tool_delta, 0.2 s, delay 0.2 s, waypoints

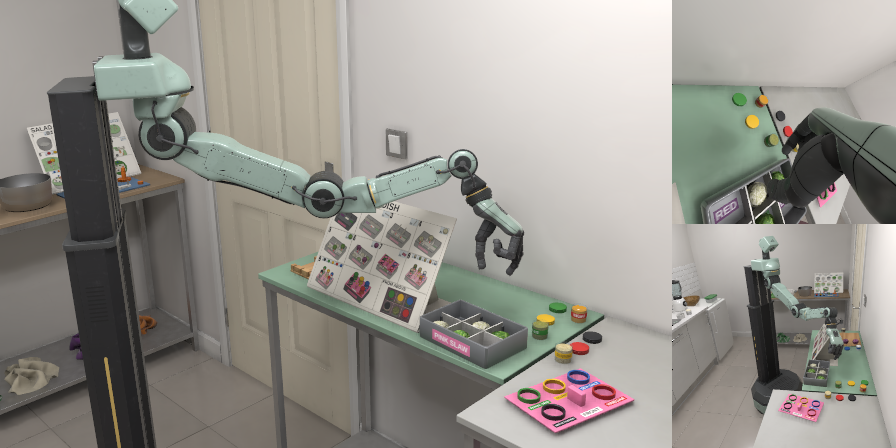R 364 721 1716, -19 97 -16, 95 14 -29, 29, tips 20 23 149, 20 90 150, 8 52 89, -13 49 80. Base. Camera 891, -1 33 94, 100 4 0

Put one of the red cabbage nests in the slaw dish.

R575437489502497503499t500500500i500499500m500500500r500500500 B499500500
